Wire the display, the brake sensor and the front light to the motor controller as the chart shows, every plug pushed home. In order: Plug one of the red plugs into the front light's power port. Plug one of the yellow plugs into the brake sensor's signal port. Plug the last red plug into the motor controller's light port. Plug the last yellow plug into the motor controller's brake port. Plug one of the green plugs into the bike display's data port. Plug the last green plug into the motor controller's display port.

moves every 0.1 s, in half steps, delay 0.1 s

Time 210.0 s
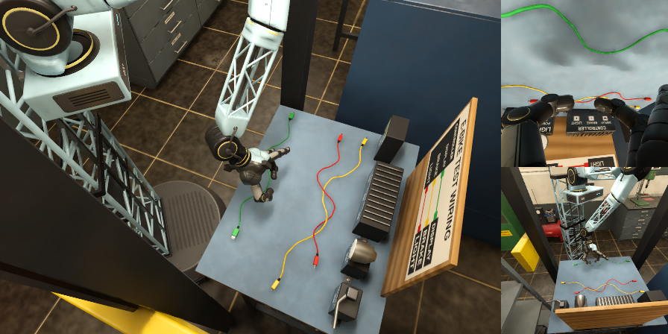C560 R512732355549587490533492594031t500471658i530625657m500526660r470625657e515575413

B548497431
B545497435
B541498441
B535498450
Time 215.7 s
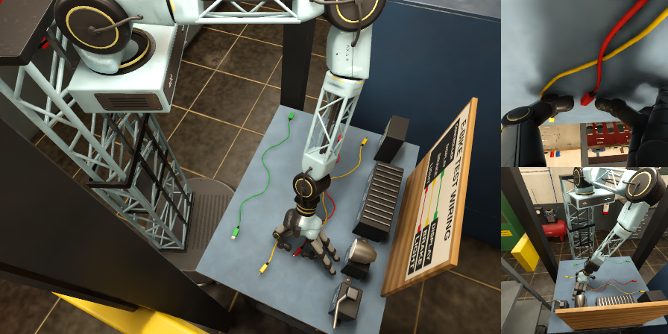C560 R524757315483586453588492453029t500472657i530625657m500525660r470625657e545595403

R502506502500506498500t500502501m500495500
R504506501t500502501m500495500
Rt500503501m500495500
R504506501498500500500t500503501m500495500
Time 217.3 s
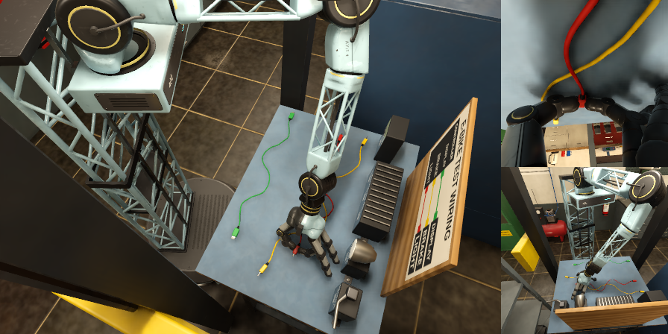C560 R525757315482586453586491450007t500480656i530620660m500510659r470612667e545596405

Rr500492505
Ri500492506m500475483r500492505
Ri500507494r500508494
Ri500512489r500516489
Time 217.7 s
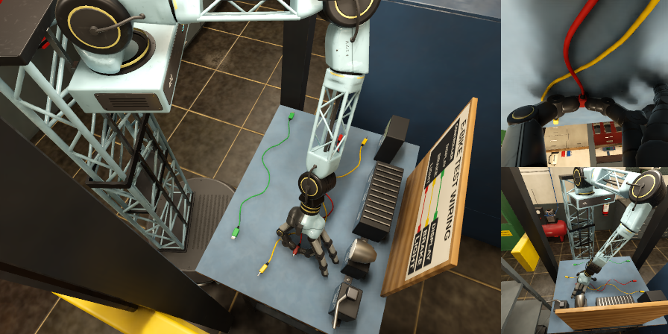C560 R525757315483586453586490450007t500480656i530620661m500510659r470606671e545596404

Rr500516489
Rr500513489
Ri500499501
Ri500496504r500505496
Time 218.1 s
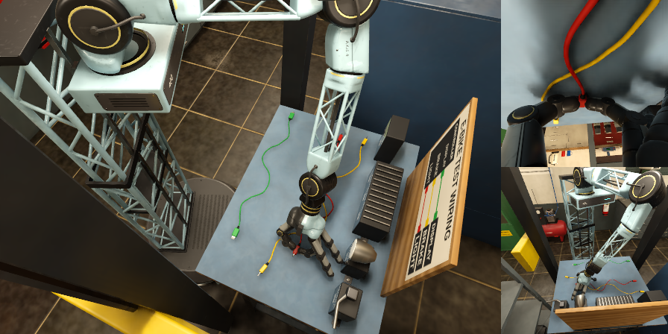C560 R525757315482586453586491450007t500481656i530631651m500510659r470622659e545597405

Rr500506495
hold
hold
hold
R498498498
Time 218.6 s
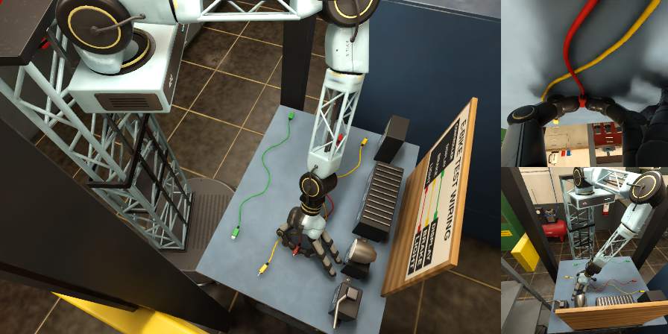C560 R525757315481586453586492450007t500481656i530627655m500510659r470626656e545597405

R496490499
R496478501500496498500
R496470503502490498500
R491472506506478499500
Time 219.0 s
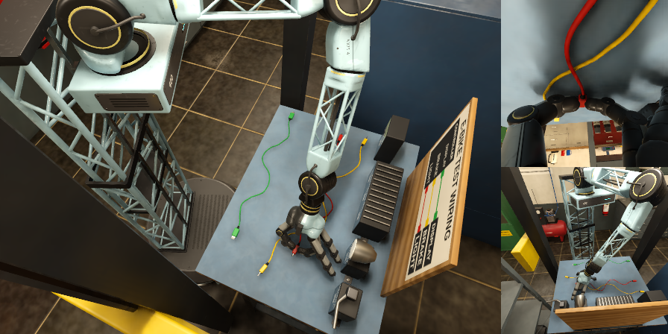C560 R524754316483586453587491452007t500480657i530627655m500510659r470626656e545591402

R487480508508466499500
R486488511510456498500
R488494512510452498500
R496496511510450498500
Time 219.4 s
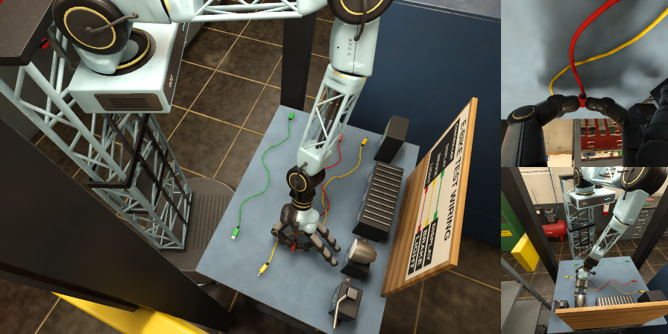C560 R522750318496589455597493477006t500481657i530627655m500510659r470625656e544579381

R502498510510450500500e484480416
R511498504508450501500e484488432
R516498499506450501500e487492445
R520498497504452501500
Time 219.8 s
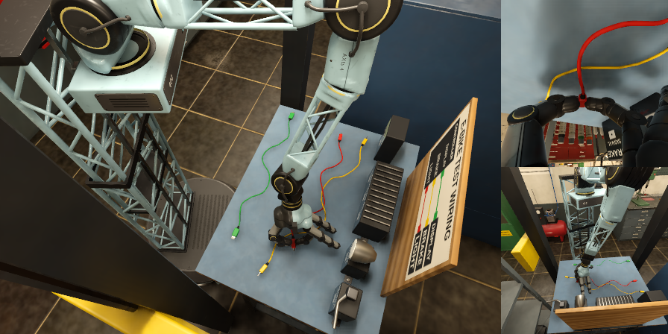C560 R524749319511592461599494514006t500481657i530627655m500510659r470625656e541575368

R524496496502452502500
R527496493500452500500
R533496490498452498500
R539496489496452499500
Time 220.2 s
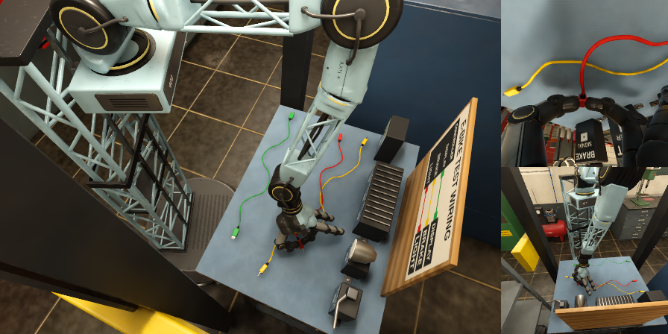C560 R529748318523592468587495548006t500481657i530627655m500510659r470625656e540575364

R543496489495450497500
R546496486495452495500
R544496486495452493500
R539494489495452493500
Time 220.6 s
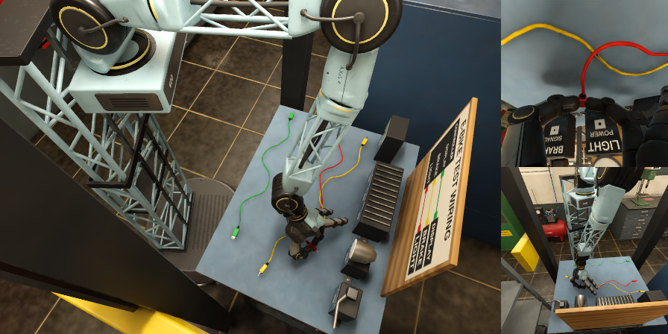C560 R540748316537590477561496579006t500481657i530627655m500510659r470625656e540577363

R531494493495456493500
R525498494495464493500
R519500493497474492500
R513500496499486496500
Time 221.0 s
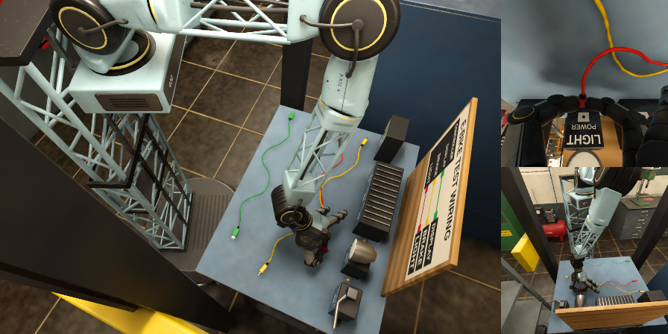C560 R547747314546587485536497593006t500481657i530627655m500510659r470625656e540579361

R508500497
R504500497
hold
R500500500500500498500
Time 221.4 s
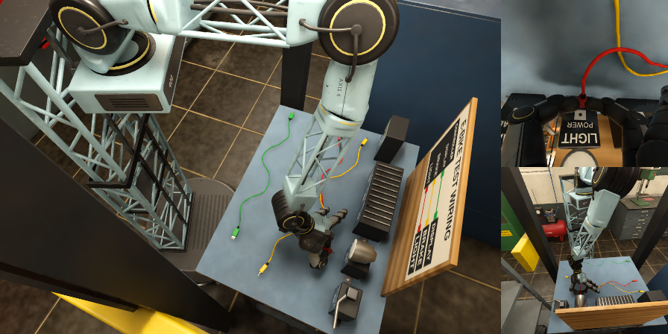C560 R548747314547587486534496594006t500481657i530627655m500510659r470625656e540580360

R500500500
hold
hold
hold
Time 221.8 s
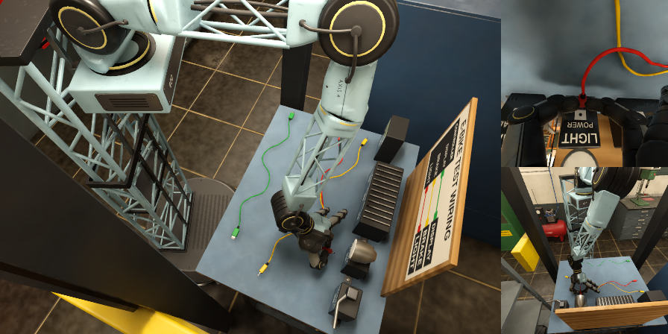C560 R548747314548587486534496594006t500481657i530627655m500510659r470625656e540580360

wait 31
R510498496
R519498493500502498500
R527496489501502496500e496494487
R529496489501502496500e496494487
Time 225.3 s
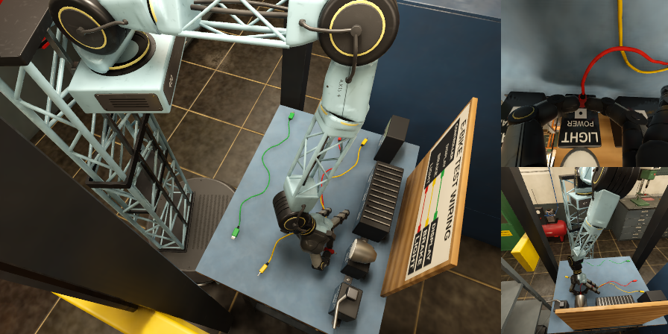C560 R551747313549586486535495593006t500481657i530627655m500510659r470625656e539579359

R525496490e496496490
R519498495500500498500
R517498495
R515500493500498500500
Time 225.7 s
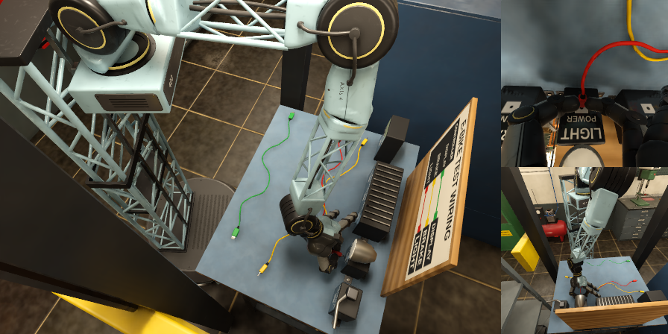C560 R556746311550585486536495593006t500481657i530627655m500510659r470625656e539579358

R515500493500494500500
R517500493500492500500
R523500492500494500500r500505495
R525500492500494498500
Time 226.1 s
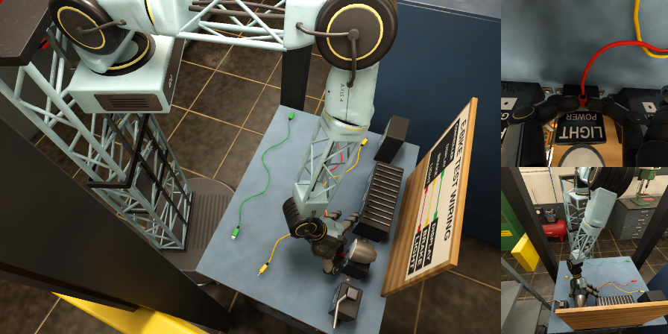C560 R558746310550586488531495595007t500481656i530627655m500510659r470627655e538579356

R523500494r500505494
Rr500502497
Rr500499500
Rr500502498
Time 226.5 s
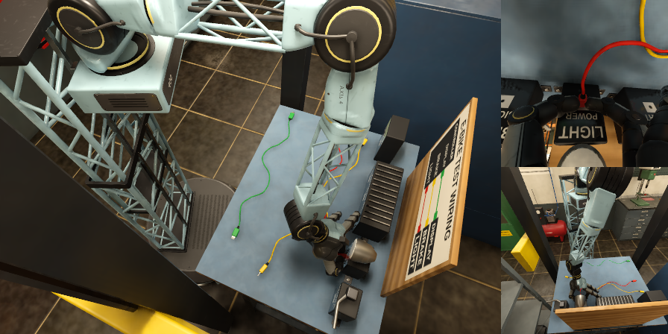C560 R558746310551585488530495595007t500481656i530627655m500510659r470627654e538579356

hold
hold
hold
R514498498
R506498501
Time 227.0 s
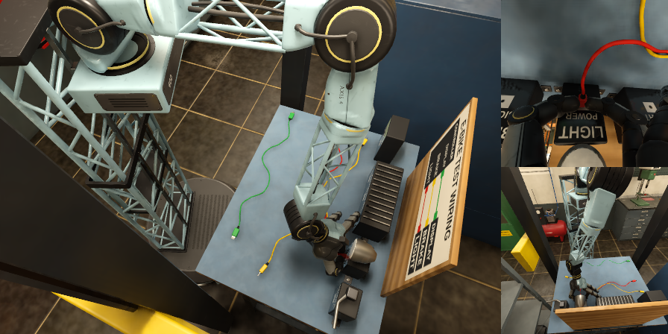C560 R558746310551585488530495595007t500481656i530627655m500510659r470629653e538579356

R501500504r500500499
R499500504
R499500504
R499500504r500506494
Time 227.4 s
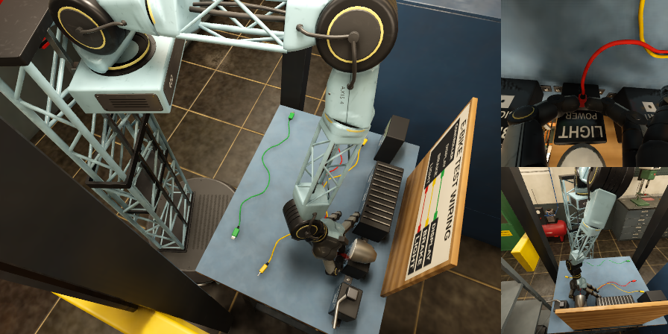C560 R558746310551585488530495595007t500480657i530627655m500510659r470626656e539579356

Rr500506494
hold
hold
Rt500512494m500481488r500497503
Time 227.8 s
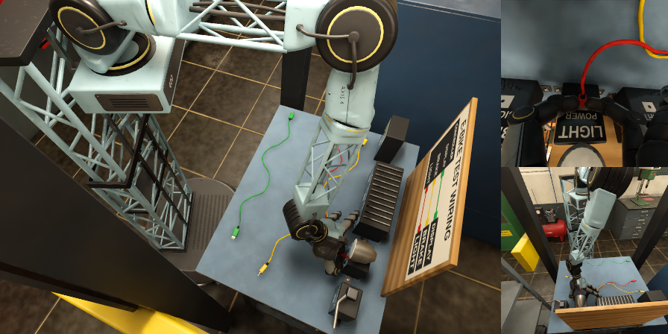C560 R558746310551585488530495595007t500480657i530627655m500510659r470631651e538579356

R501500504t500504498m500493496r500498502
Rt500499500m500499500r500500501
Rm500501500
R498494502t500499500
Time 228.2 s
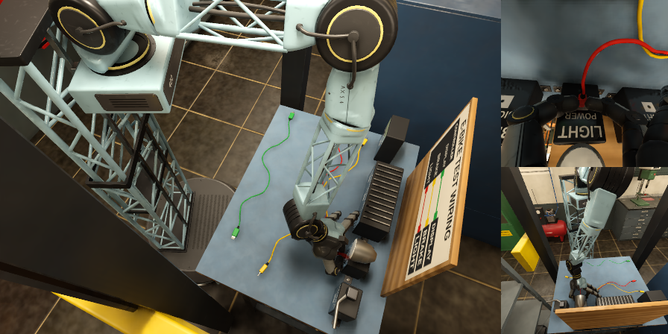C560 R558746310551585488530495595009t500479657i530627655m500511660r470630652e538579356

R494488501m500500499
R482480503500504500500t500497499m500502499
R468476505500512500500t500494500m500509500r500502498
R450478506502526500500t500491501i500499501m500513501r500500499
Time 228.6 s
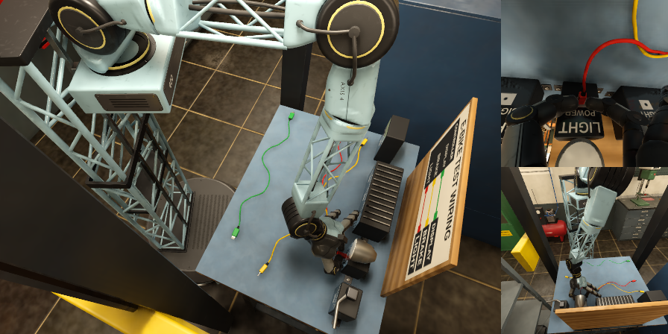C560 R556743311551585487532495595012t500477657i530627655m500513659r470627655e538576358

R436484505502538500500m500512501r500499500
R427490502502546500500t500496500i500498502
R427492502500550500500t500499500i500499501r500502498
R433494499500550500500t500501500r500503497
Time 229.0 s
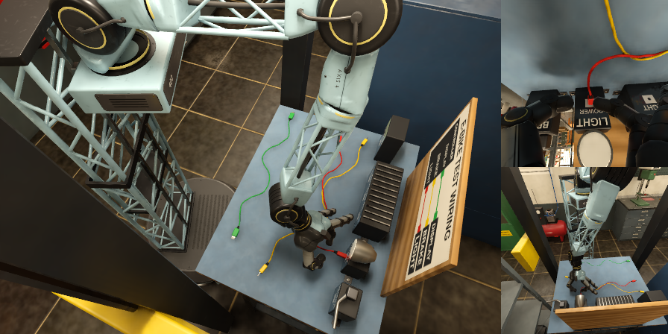C560 R541740311546585475558493581032t500470657i530625656m500525660r470621660e539573360

R438498494500550500500r500503497
R446500491500550500500
R452502490500550500500r500503497
R453502488500552502500r500503497
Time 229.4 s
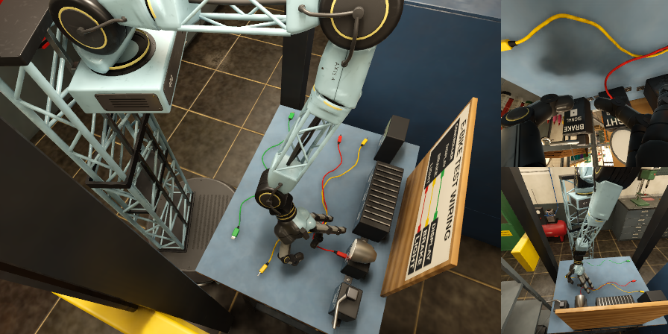C560 R527739309532585458586492550032t500471657i530625656m500526660r470620661e539573362

R457502485500552502500r500503497
R463502484502550500500r500503497e500492502
R465502484502550500500r500506494e500492500
R461504484500550502500e501498504
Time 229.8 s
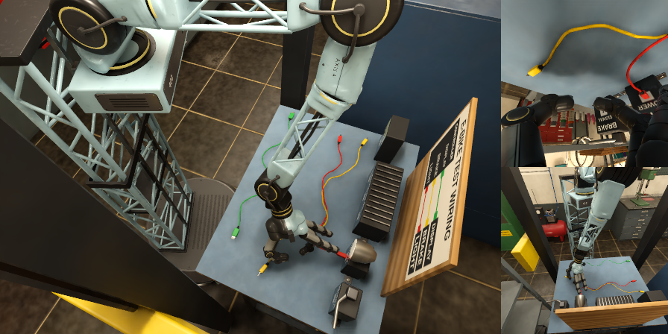C560 R519740306517586451598491519032t500471657i530625656m500526660r470618663e539571362

R455508487500550502500e501506504
R450518490500550500500e505516505
R448526491502550500500
R448536491502548502500
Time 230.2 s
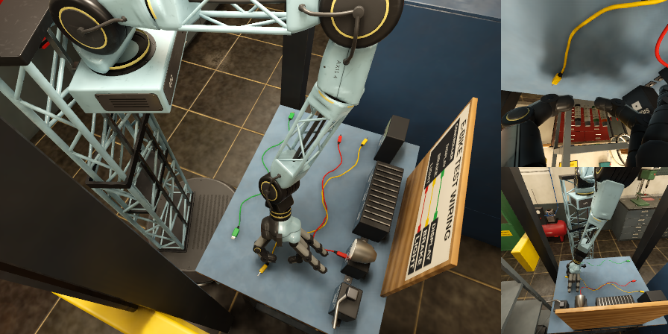C560 R508742304498586449598491481032t500471657i530625656m500526660r470619662e540574361

R452540492500544502500
R463532496500532500500r500503497
R477520498500520500500
R489510498r500503497
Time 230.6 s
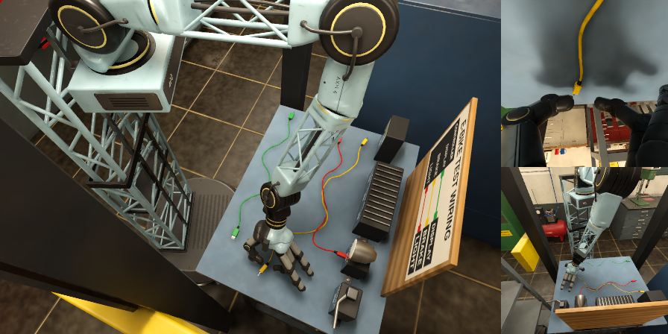C560 R499750302484586452588491454032t500471657i530625656m500526660r470618663e540582361

Rr500503497
R500500500500500500500
Rr500505496
hold
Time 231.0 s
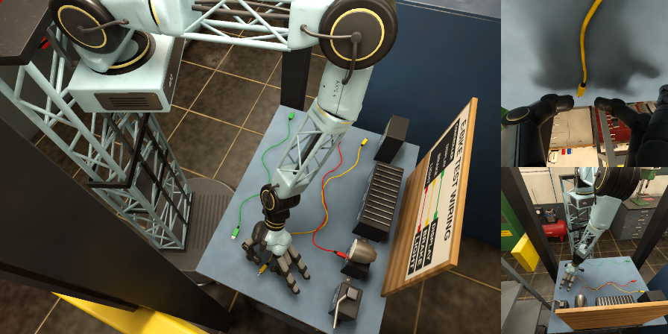C560 R498750302483586452587491452032t500471657i530625656m500526660r470615665e540582361

hold
R500510502t500502501m500498500r500506494
R498522502t500505501m500495500
R498530502500502500500t500505500m500495500
